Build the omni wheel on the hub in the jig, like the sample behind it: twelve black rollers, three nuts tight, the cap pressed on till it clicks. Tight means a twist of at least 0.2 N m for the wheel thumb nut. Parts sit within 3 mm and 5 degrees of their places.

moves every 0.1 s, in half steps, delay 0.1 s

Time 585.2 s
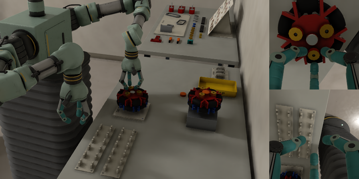C529 R451654475500600500419500559039t500473647i524513647m476514646e399602428 L498674571500600500430500429032t500524646i521488646m479488647e508590636

hold
hold
hold
hold
hold
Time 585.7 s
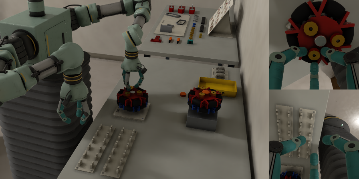C529 R451654475500600500419500559039t500473647i524513647m476514646e399602428 L498674571500600500464500407032t500524646i521488646m479488647e508593637

L498502504t500496500i497502500m504502500
L498506504m505502500
L498510504t500495500i497502500m505502500
L499510502500502500500t500495500i497502500m505502500
L499508502500504500500t500501500i497502500m505503500
L499504502501506498500t500501500i496502501m505503500
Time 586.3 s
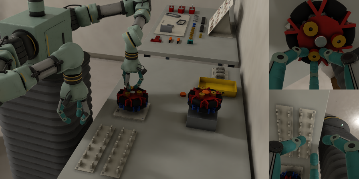C529 R451654475500600500419500559039t500473647i524513647m476514646e399602428 L498675571500600500464500407023t500519647i518490646m484491647e508593637

L498502504500510500500t500495498i495503498m506504497
L499500502500516500500t500485494i486508492m515509491
L497500501500524500500t500478489i477513484m524513483
L499498502500532500500t500478488i476514483m525514482
L498498504500538500500
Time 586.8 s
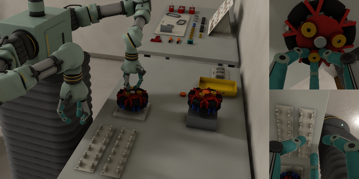C529 R451654475500600500419500559039t500473647i524513647m476514646e399602428 L498676571500600500457500410018t500518646i515491646m486492647e508593636

L498498504498542499500t500479489m526514482
L498498504498544499500i479515485
L498498504500544500500i479517485m527512482
L498498504500544500500t500482491i483516487m524509485
L499496502500544500500t500486493i487514490m520505489
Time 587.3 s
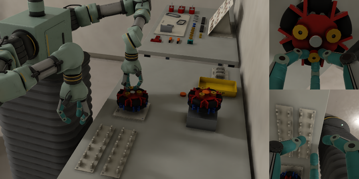C529 R451654475500600500419500559039t500473647i524513647m476514646e399602428 L498676571500600500435500424017t500517646i514489645m485495646e508592636

L499496502500544500500t500485493i486516490m521504489
L499496502500544500500t500483491i485518487m524505486
L499496502500544500500t500481490i483521485m527505484
L499496502498542499500t500480489i482523484m528505483
L499496502498536499500i483524484m529503483
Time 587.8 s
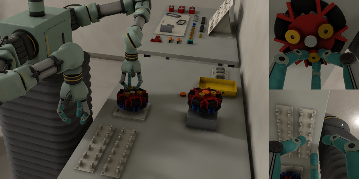C529 R451654475500600500419500559039t500473647i524513647m476514646e399602428 L498676571499600501417500445017t500517646i512487645m485498645e508591635

L499496502498528499500i484525485
L499496502500522500500i485526484m530501483
L499496502501518498500
L499498502500498500500t499480489i486527484m530499484
hold
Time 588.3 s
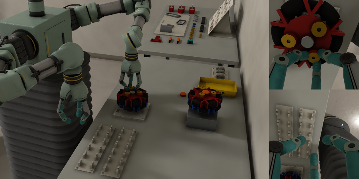C529 R451654475500600500419500559039t500473647i524513647m476514646e399602428 L498676571500600500408500461017t500517646i512487645m485498645e508590635

Lt499480489i486529484m530498484
hold
Lt499480489i486530483m530497484
Lt499484492i487522487m524500488
Lt500495498i495507497m508501497
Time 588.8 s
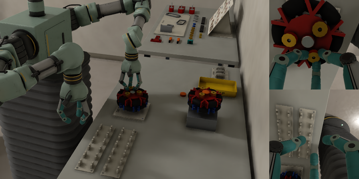C529 R451654475500600500419500559039t500473647i524513647m476514646e399602428 L498676571499600500410500457017t500517646i513488645m486497645e508590635

Lt500501500i500499500m499500500
Lt500502500i502499500m498499500
Lt500503500i504499500m498497500
Lt500504500i505499500m498497500
Lt500512500i511497501m489489500
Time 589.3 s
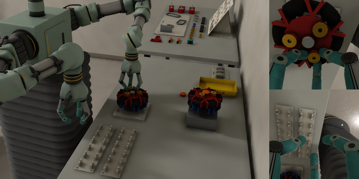C529 R451654475500600500419500559039t500473647i524513647m476514646e399602428 L498676571500600500409500458023t500520646i514486645m482497646e508590635

Lt500510500i510498501m489487500
Li508499501m493490501
hold
Li502501500
Li502501500m501500500
hold
L497496503
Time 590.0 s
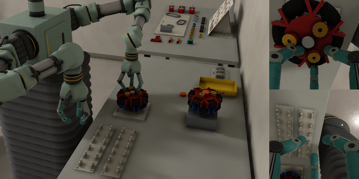C529 R451654475500600500419500559039t500473647i524513647m476514646e399602428 L498676571500600500409500458045t500531646i526485646m473484647e508590635

hold
L499488502
L503480503
L518468510
L538460518
L572464535500498500500
L605476549
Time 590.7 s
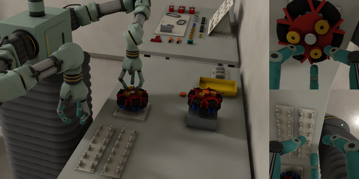C529 R451654475500600500419500559039t500473647i524513647m476514646e399602428 L500672572500600500409500458046t500531646i527485646m473485647e507588637

L634498563500496500500
L653518571
L662538575501496498500
L665550576501496498500
L667558577
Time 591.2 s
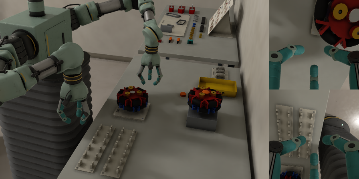C529 R451654475500600500419500559039t500473647i524513647m476514646e399602428 L524672582499600500410499456046t500531646i527485646m473484647e505589646

L665562576499496497500
L658566573
L648570567
L622572556501498498500
L592572543
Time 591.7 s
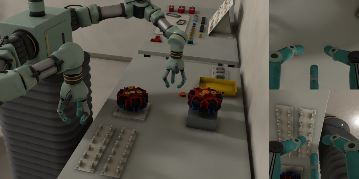C529 R451654475500600500419500559039t500473647i524513647m476514646e399602428 L554684595499600500411499454046t500531646i527485646m473484647e508600643

L556562526
L529548514
L510528506
hold
L499504502
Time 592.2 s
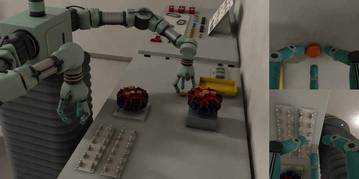C529 R451654475500600500419500559039t500473647i524513647m476514646e399602428 L567695601499600500411499454046t500531646i527485646m473484647e510611635

hold
hold
hold
hold
L496500500
L496506500499500497500
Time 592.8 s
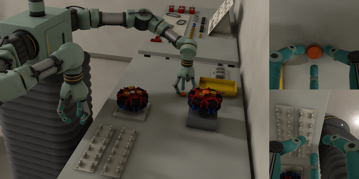C529 R451654475500600500419500559039t500473647i524513647m476514646e399602428 L567696601500600500411500454046t500531646i527485646m473484647e510612635

L496510500
L497512501
L497512501
L497512501
hold
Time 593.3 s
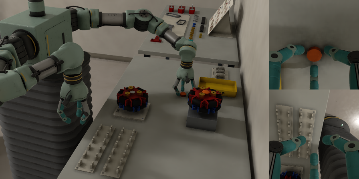C529 R451654475500600500419500559039t500473647i524513647m476514646e399602428 L567698601501600500411500454046t500531646i527485646m473484647e510613635

hold
L497500501
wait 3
Lt500493500i493504500m507504500
Lt500489500i490505500m510506500
Lt500489500i490506500m510506500
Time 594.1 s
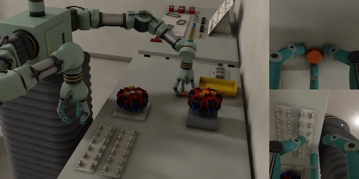C529 R451654475500600500419500559039t500473647i524513647m476514646e399602428 L567700601501600500411501454043t500529646i526485646m474485647e510614635

Lt500497500i498501500m502501500
Lt500494497i491505495m509505495
Lt500486492i481511488m520511488
Lt500478488i472516481m528516481
Li474515483
